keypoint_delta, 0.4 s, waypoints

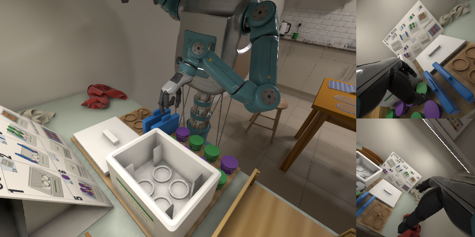R -125 6 682, 0 100 0, -75 0 -66, 96, tips 15 -12 123, 21 106 124, 4 106 125. L -4 331 524, 0 100 0, 69 0 73, 36, tips 15 -12 124, 16 -82 125, 6 -44 75. Camera 501, 4 59 81, 100 -8 0

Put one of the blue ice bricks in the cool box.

R500500500 L483526512503500505498501497t500500500i500500500m500500500
